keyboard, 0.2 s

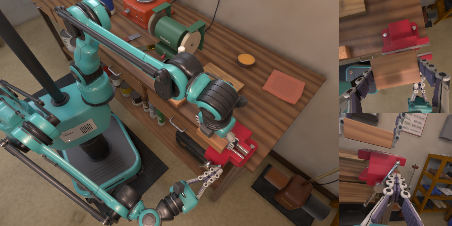R 141 660 196, 82 1 57, 57 0 -82, 0. L 137 577 292, 18 97 18, 70 0 -71, 99. Camera 730, -2 84 55, 100 2 0

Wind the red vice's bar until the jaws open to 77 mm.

R> a31 f10 w29 L> a1 x9
